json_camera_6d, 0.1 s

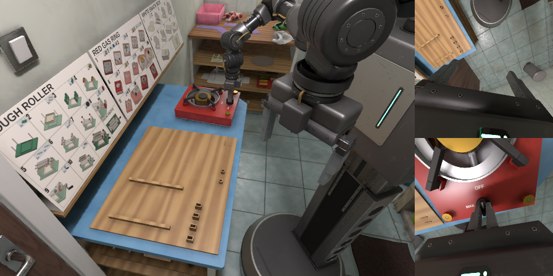R 115 -199 1210, 0 73 69, 28 -66 70, 11. L 144 26 399, 0 73 69, 61 54 -58, 110. Base. Camera 779, 0 -73 -69
{"right": {"position": [0.115, -0.199, 1.210], "rotation": [-0.960, -0.190, 0.207, 0.281, -0.661, 0.696], "gripper": 0.011}, "left": {"position": [0.144, 0.026, 0.399], "rotation": [0.794, -0.419, 0.441, 0.608, 0.544, -0.578], "gripper": 0.110}, "base": [0.000, 0.000, 0.000]}

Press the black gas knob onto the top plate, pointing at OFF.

{"right": {"position": [0.115, -0.196, 1.214], "rotation": [-0.960, -0.191, 0.207, 0.281, -0.661, 0.696], "gripper": 0.000}, "left": {"position": [0.143, 0.026, 0.399], "rotation": [0.794, -0.419, 0.440, 0.608, 0.544, -0.578], "gripper": 0.110}, "base": [0.000, 0.000, 0.000]}
